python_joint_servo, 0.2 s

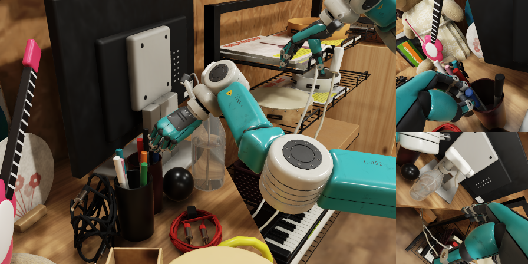R joints 151 7 -82 78 -84 100 -108, 363 40 250, 0 0 -100, 100 0 0, 63, tips 10 -8 81, 14 69 82, 3 70 83, -8 70 80, -19 69 68. L joints 112 42 -73 78 38 -101 114, 523 263 136, 51 0 -86, -13 -99 -7, 2, tips 10 -24 81, 16 -39 83, 4 -34 82, -6 -27 41, -14 -26 37. Torso joints 68. Camera 105 705 435, 55 -73 -41, -80 -60 0
right.servo_j([2.640, 0.121, -1.429, 1.362, -1.468, 1.753, -1.881])
right.gripper.move(0.063)
right.move_thumb(0.010, -0.008, 0.081)
right.move_index(0.014, 0.069, 0.082)
right.move_middle(0.003, 0.070, 0.083)
right.move_ring(-0.008, 0.070, 0.080)
right.move_little(-0.019, 0.069, 0.068)
left.servo_j([1.950, 0.724, -1.279, 1.356, 0.667, -1.765, 1.984])
left.gripper.move(0.002)
left.move_thumb(0.010, -0.024, 0.081)
left.move_index(0.016, -0.039, 0.083)
left.move_middle(0.004, -0.034, 0.082)
left.move_ring(-0.006, -0.027, 0.041)
left.move_little(-0.014, -0.026, 0.037)
torso.move(0.068)

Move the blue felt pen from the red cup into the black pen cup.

left.servo_j([2.001, 0.665, -1.281, 1.219, 0.713, -1.778, 1.826])
left.gripper.move(0.000)
left.move_thumb(0.011, -0.027, 0.081)
left.move_index(0.015, -0.036, 0.082)
left.move_ring(-0.007, -0.027, 0.041)
